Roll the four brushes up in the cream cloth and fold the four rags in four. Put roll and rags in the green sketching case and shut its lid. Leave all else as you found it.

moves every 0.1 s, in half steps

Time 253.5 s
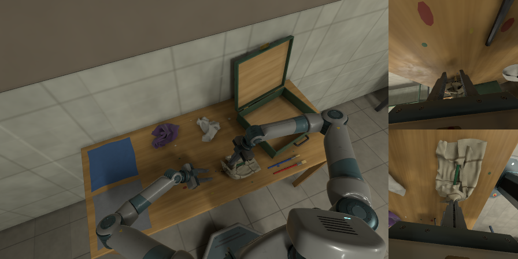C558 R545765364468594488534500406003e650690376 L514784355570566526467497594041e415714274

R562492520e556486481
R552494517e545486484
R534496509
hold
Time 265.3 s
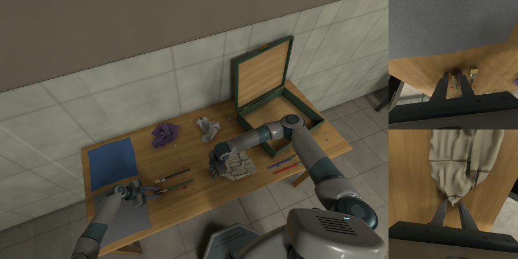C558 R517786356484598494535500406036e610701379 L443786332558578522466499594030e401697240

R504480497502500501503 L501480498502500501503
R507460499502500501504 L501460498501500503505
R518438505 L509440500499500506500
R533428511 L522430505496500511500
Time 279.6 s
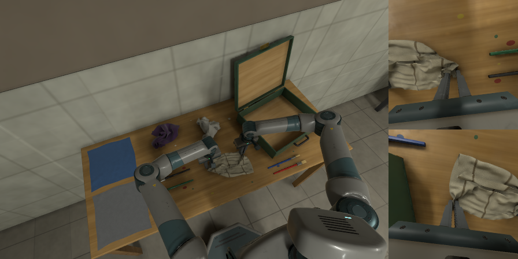C558 R565789391500600500406500465008e645694377 L513788370501600501406501465020e447697320

L496502498500500500493
hold
L497502496499500502495
hold
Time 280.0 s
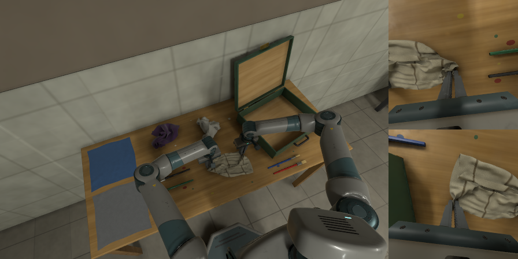C558 R565789391500600500406500465008e645694377 L512788370501600501406501465008e447697320

L497502496499500502497
hold
L499502497500500500497
hold
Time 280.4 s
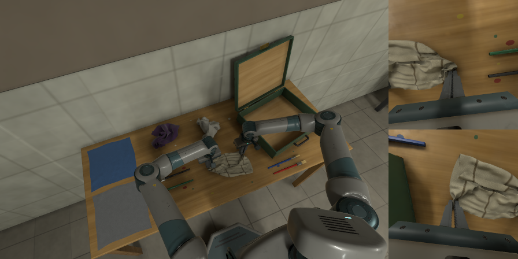C558 R565789391500600500406500465008e645694377 L512788370501600500406501465003e447697320

hold
L497502496500500500504
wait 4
R500484496 L498486495
R501464494 L498466495
R502438492 L499438493
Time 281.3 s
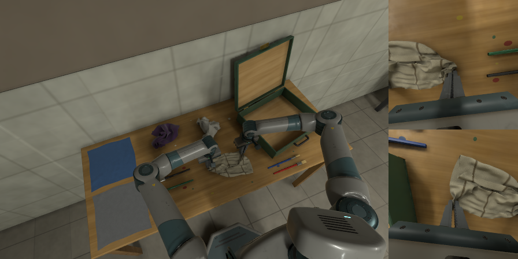C558 R565786391500600500406500465008e645693377 L512786370500600500406500465003e447697320

R502418488e510458503 L499418490
R503408486e511446504 L498406487502500501500
R504402484503500499500e512448502 L500402484
R505394478506500501500e519446499 L502394480505500503500
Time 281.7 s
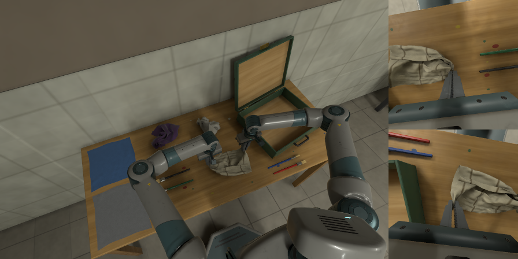C558 R566771389499600501406500465008e648685377 L512770368500600502406501465003e444688320

R507386474510500503500e528442495 L503386474508500502500
R510378469511500504500e529438493 L504380468511500504500
R511376467513500505500e528436490 L506376464513500505500e488450493
R510374465514500503500 L506374464515500506500e489418492
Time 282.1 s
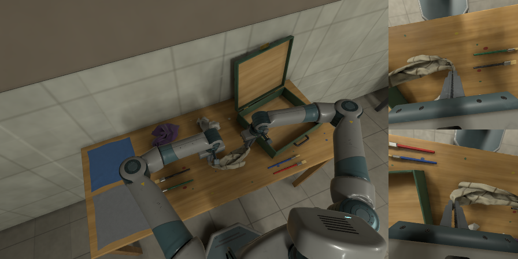C558 R568751384496600508406500465008e654674376 L513751363498600509406501465003e440677318

R512374466514500503500 L505374466515500506500
R510372465513500505500 L505372466515500506500
R512376466513500505500 L507376463513500505500
R512374466513500505500 L506374464513500505500
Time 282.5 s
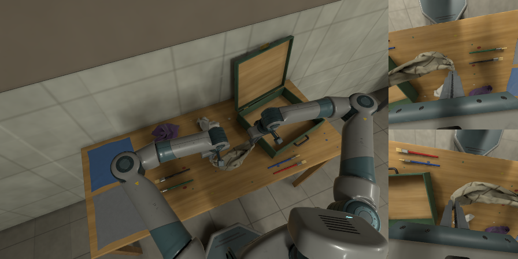C558 R570730379493598516406499465008e658663374 L514730358495598517406501465003e439662316

R511376467514500503500 L506376464513500505500
R510392469514500503500 L506392469511500506500e506422485
R507412474510500503500 L505414475509500505500
R505444482506500501500 L502444483
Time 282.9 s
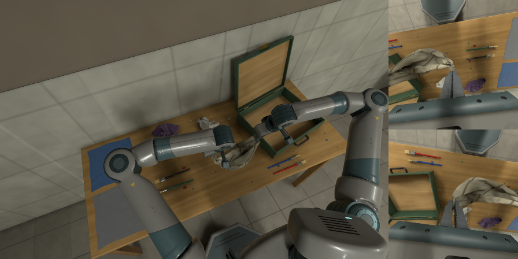C558 R571713374491597524406500465008e661654371 L515713354492597524406500465003e440649314

L500472491504500502500
hold
hold
L499498497
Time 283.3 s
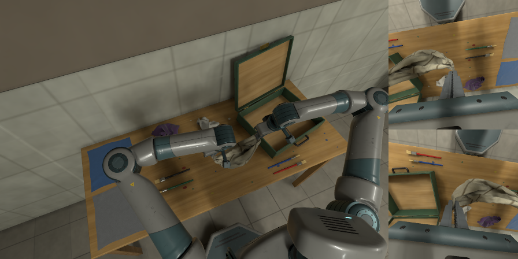C558 R571711374491597524406500465008e661652370 L515711353491597525406500465003e440647313

hold
hold
hold
hold
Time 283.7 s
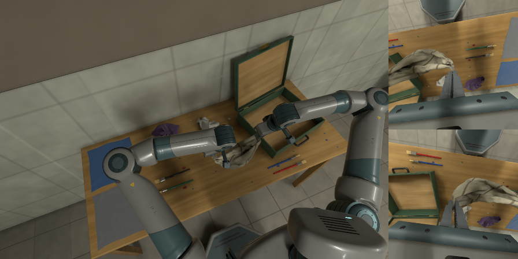C558 R572711374491597524406500465008e661652370 L515711353491596525406500465003e440647313

hold
hold
hold
hold
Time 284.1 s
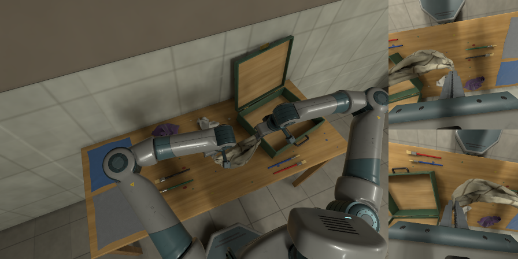C558 R572711374491597524406500465008e661652370 L515711353491596525406500465003e440647313

hold
hold
hold
hold
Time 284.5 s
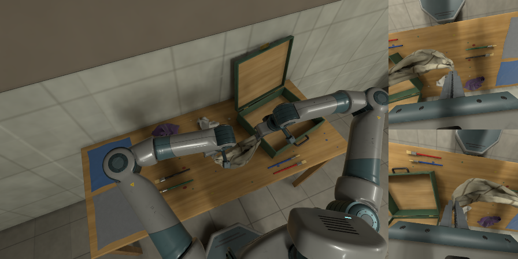C558 R572711374491597524406500465008e661652370 L515711353491596525406500465003e440647313

hold
hold
R493498517507500504500 L491498516508500502500
R486498538517500507500e500506500 L483498536516500504500
R478500565526500510500e502510501 L470500563526500510500
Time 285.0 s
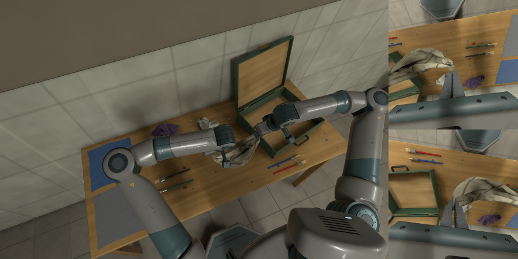C558 R571711376490596527406500465008e661652370 L514711356490596528406501465003e440647313

R470500584534500512500e498512504 L462500582534500512500
R466498595540500515500 L456498592540500515500
R466498600542500514500 L454496596542500514500
R467496603544500515500 L454498596544500515500
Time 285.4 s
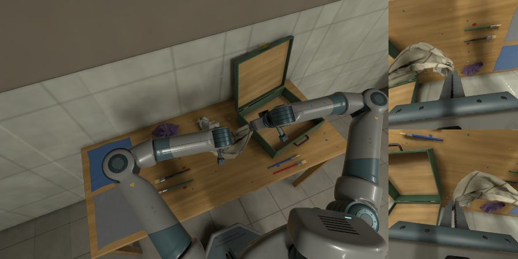C558 R566712391483588545406500465008e661655371 L508711370483587546406500465003e439648313

R466496600544500515500 L455496594542500514500e493522501
R471496587538500514500 L461496584538500514500e498520504
R476494569532498513500 L468496567530500512500e496516503
R486494542 L480496541521500507500e501512503
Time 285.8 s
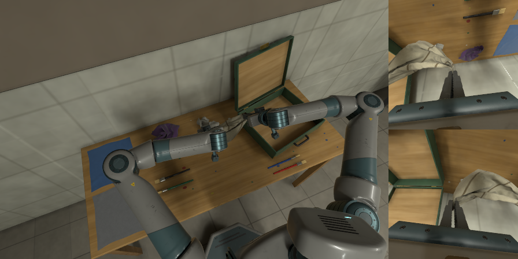C558 R561712407477574563406500465008e661660372 L501711385477574563406500465003e438651313

R491496520511500504500
hold
hold
hold
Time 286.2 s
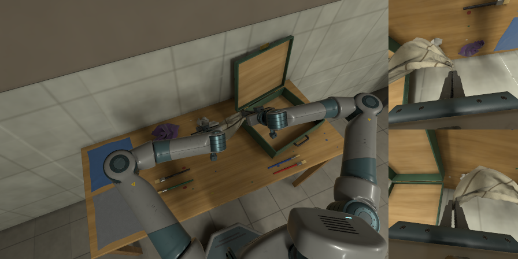C558 R560711410475571566406500465008e661661372 L500711387476570567406501465003e437652313

hold
hold
hold
hold
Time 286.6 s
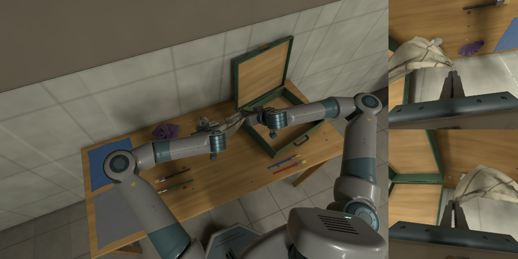C558 R560711410475571566406500465008e661662372 L500711387476570567406501465003e437652313

hold
hold
hold
hold
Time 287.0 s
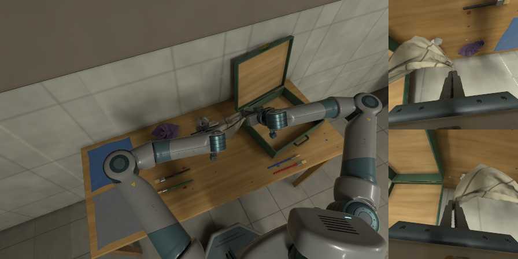C558 R560711410475571566406500465008e661661372 L500711387476571567406501465003e437652313

hold
hold
hold
hold
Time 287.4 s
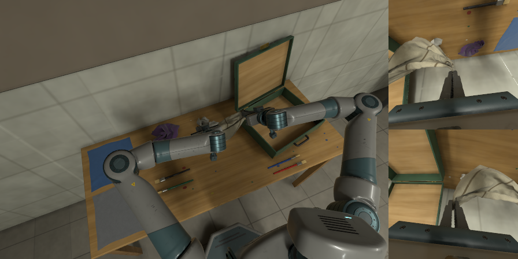C558 R560711410475571566406500465008e661661372 L500711387476571567406501465003e437652313

hold
hold
hold
hold
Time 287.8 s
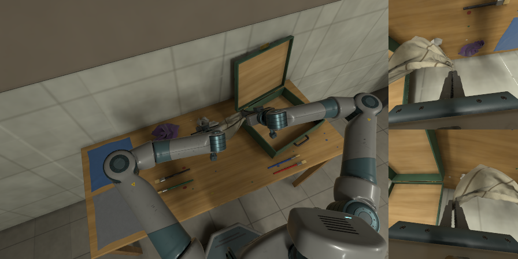C558 R560711410475571566406500465008e661661372 L500711387476571567406501465003e437652313

hold
hold
R499488497 L499494497500500500510
R499476497 L499490497500500500525
R497462496 L499484497
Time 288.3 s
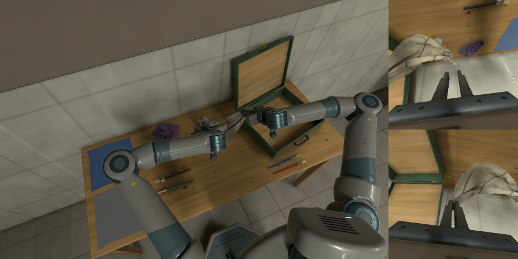C558 R560710410475571566406500465008e661661372 L500710387476571567406501465028e437652313

R496452495 L500482496500500500512
R490446490 L496486486
R482440483e483462502 L493496476
R469436469e465454506 L486514451
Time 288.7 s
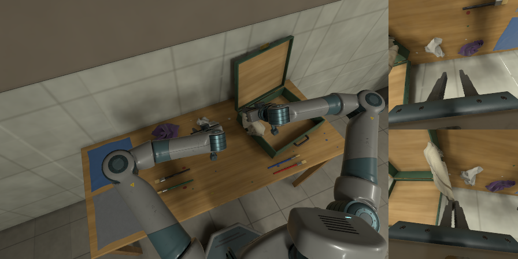C558 R558702409475571566406500465008e659656372 L500709386476571567406501466040e437650312

R457432458e450448509 L479530429
R446428448 L473544412
R444426444 L471548407500500500504
R444428444 L472550405
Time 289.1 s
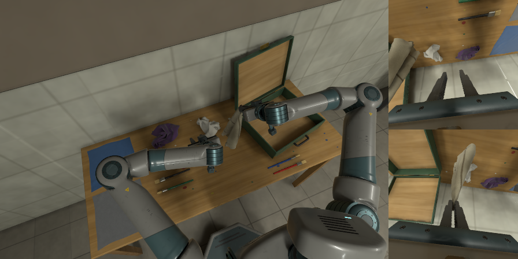C558 R551691401475571566406500465008e650647373 L496715374476570567406501466040e431654308

R446430445 L475548409e471532475
R454438452 L478542419e478526479
R463450459 L484534434
R476468473 L489522458
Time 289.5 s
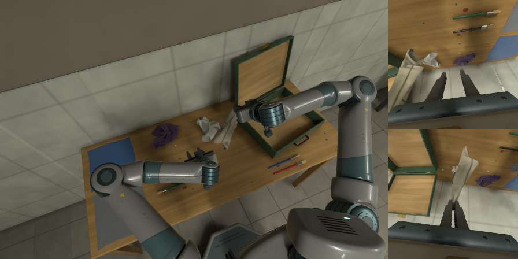C558 R543681393476571566406500465008e640639373 L492722360476570567406501466044e426659304

hold
hold
hold
L502498496
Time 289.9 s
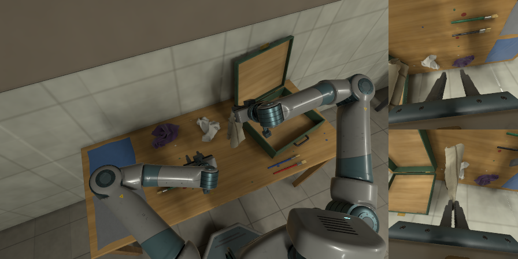C558 R541679392476571566406500466008e638637373 L492724358476571567406501466044e426660303

hold
hold
hold
hold
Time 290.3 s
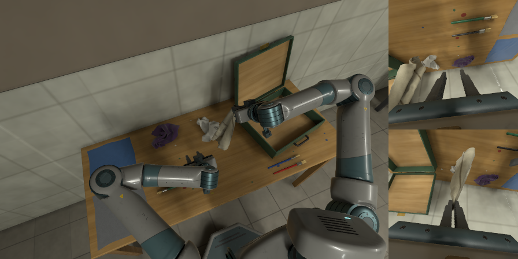C558 R541679392476571566406500465008e638637373 L492724358476571567406501465044e426660303

hold
hold
hold
L501498498
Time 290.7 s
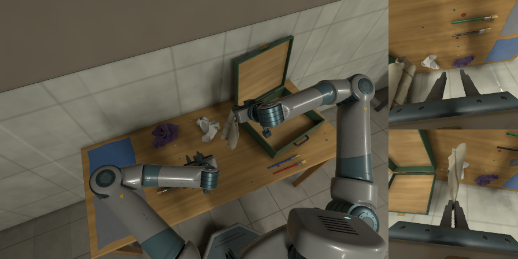C558 R541679392476571566406500465008e638637373 L492724358476571567406501466044e426660303

hold
hold
hold
hold
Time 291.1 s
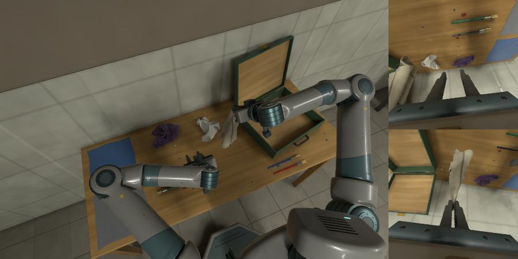C558 R541679392476571566406500465008e638637373 L492724358476571567406501466044e426660303

R501430498e503464486
R501372498e504436472
R500374496e501438473
R501446494e500474488
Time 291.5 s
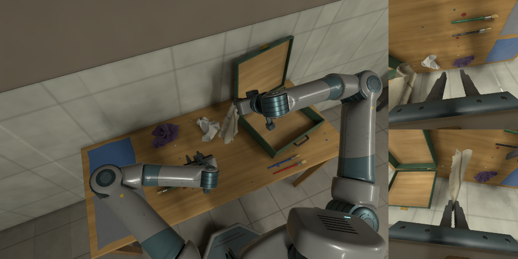C558 R541665392475571566406500465008e638629370 L492724358476571567406501466044e426660303

R501600498e498554524
R501718503e494620549
R502616501e499564527
R502414496e503458481
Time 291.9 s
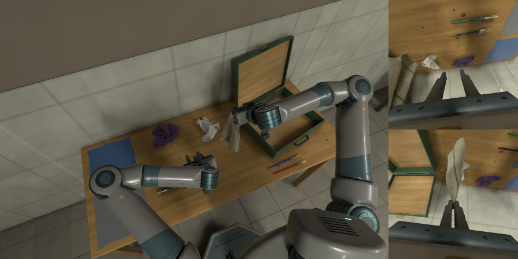C558 R541685393476571567406500466008e638640374 L491724358476571566406501465044e426660303

R501312489
R502360483
R499540490
R498706504e493612546
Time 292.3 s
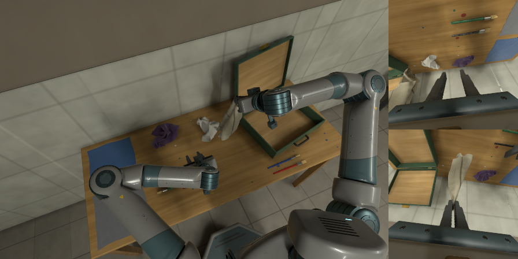C558 R541664391475571566406500465008e638630370 L492723357476570567406501466044e426660303

R501654507e498580533
R502452501e504474489
R503318490e508408461
R503338481
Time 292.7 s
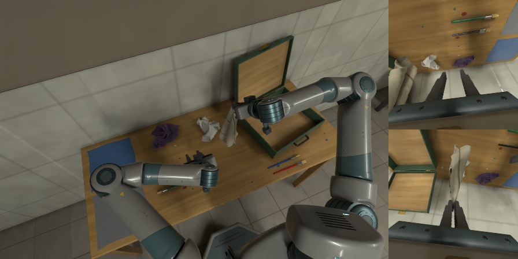C558 R541671394475571566406500466008e639632371 L492724359476571566406501465044e426660303

R501502485
R499682502e493600542
R499714506e494618549
R501588503e499544518
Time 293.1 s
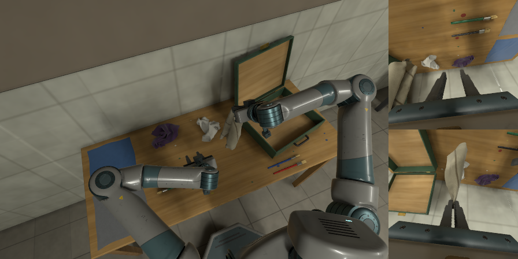C558 R541684393476571567406500466008e638640374 L491724357476571567406501465044e425660303

R502460492
R503424486
hold
hold
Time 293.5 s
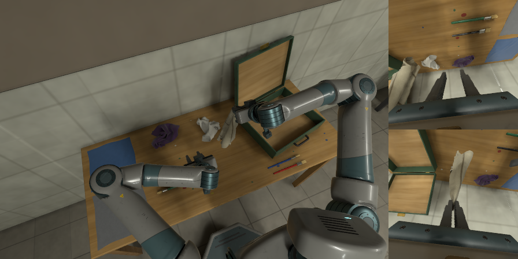C558 R542679391475571566406500465008e638636373 L492723357476571567406501466044e426660303

hold
hold
hold
hold
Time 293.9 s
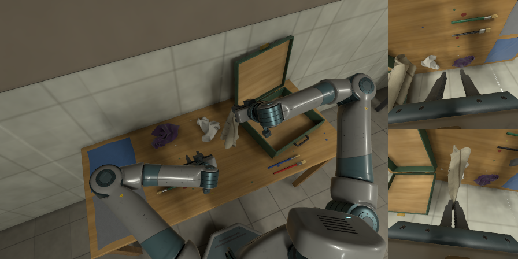C558 R541679392476571566406500465008e638636373 L492724358476571566406501465044e426660303

hold
hold
hold
hold
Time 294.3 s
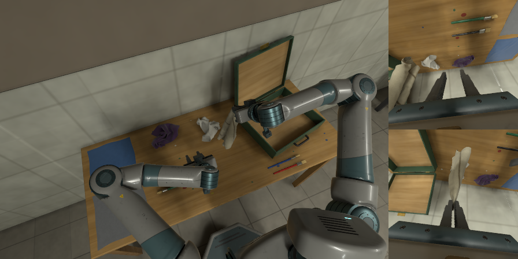C558 R541679392476571566406500465008e638636373 L492724358476571567406501466044e426660303

hold
hold
hold
hold
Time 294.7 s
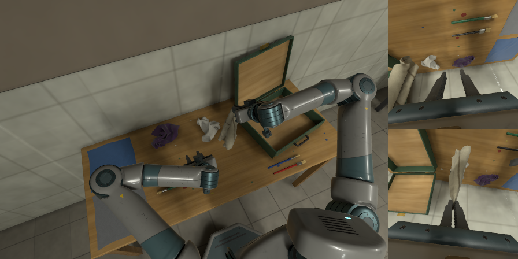C558 R541679392476571566406500465008e638636373 L492724358476571567406501466044e426660303

hold
hold
hold
hold
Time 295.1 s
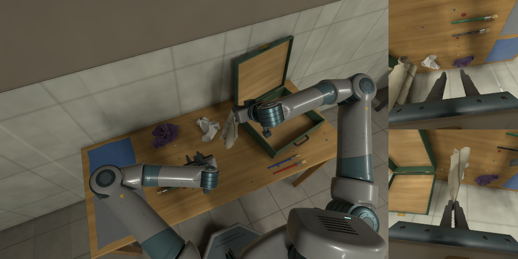C558 R541679392476571566406500465008e638636373 L492724358476571567406501466044e426660303

hold
hold
hold
hold
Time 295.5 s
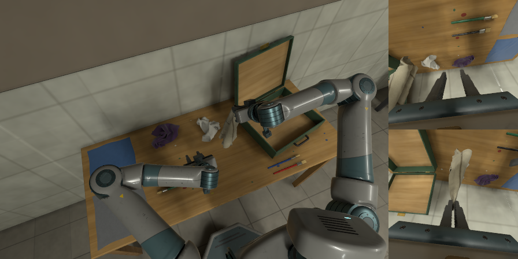C558 R541679392476571566406500465008e638636373 L492724358476571567406501466044e426660303

hold
hold
hold
hold
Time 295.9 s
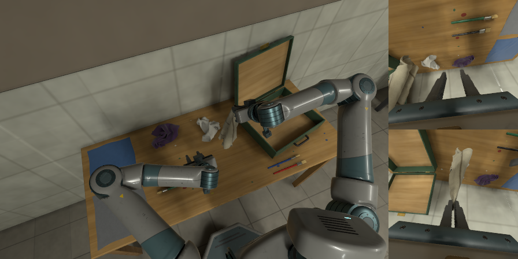C558 R541679392476571566406500465008e638636373 L492724358476571567406501466044e426660303

hold
hold
hold
hold
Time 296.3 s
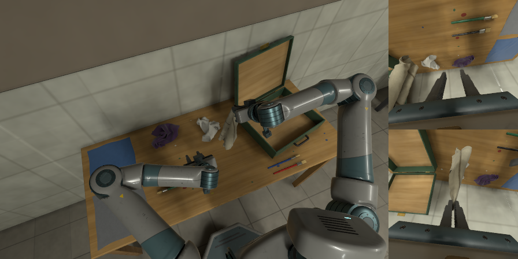C558 R541679392476571566406500465008e638636373 L492724358476571567406501466044e426660303

hold
hold
hold
hold
